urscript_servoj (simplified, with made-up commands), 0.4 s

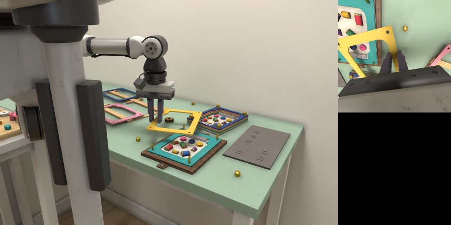R joints -43 104 76 133 71 91 90, 543 -147 61, 1 0 -100, 1 100 0, 17. Torso joints 542. Base. Camera -205 -377 371, 91 23 -35, 25 -97 1
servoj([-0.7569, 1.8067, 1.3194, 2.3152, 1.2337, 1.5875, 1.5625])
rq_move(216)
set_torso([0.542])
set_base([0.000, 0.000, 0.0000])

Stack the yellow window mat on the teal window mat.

servoj([-0.5987, 1.8079, 1.2920, 2.4053, 1.2093, 1.5717, 1.6263])
rq_move(234)
set_base([0.000, 0.000, -0.0001])
